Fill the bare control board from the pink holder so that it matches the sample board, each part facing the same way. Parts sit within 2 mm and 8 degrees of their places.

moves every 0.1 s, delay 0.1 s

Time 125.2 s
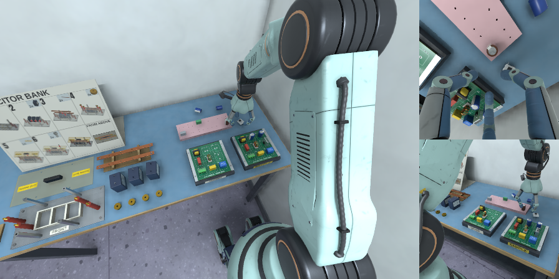C558 R536655376500600499587500550048t500468647i528516647m472516647e540532312

R520520515500528500500
R512515509500517500500
R506510504501508500500
R501505501
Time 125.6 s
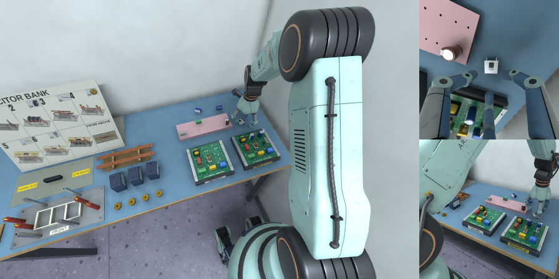C558 R543662381500600499599500516048t500468647i528516647m472516647e544539319

hold
R500500500500500499500
R500500500
R500500499500500500500
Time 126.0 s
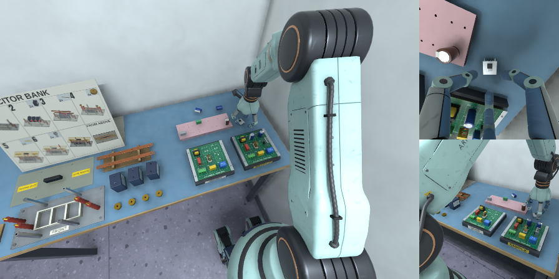C558 R543663381501600500599499515048t500468647i528516647m472516647e544540319

hold
R500500500
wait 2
R501502500
R501505500
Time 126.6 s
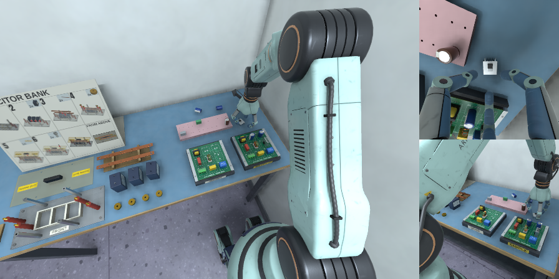C558 R543663381501600500599499515048t500468647i528516647m472516647e544539319

R501508500
R501511500
R501511501
R500509501
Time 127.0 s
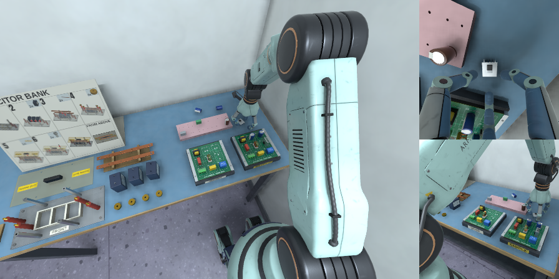C558 R544667381501600500599499516048t500468647i528516647m472516647e544541321

R500507500
hold
R500501500
hold
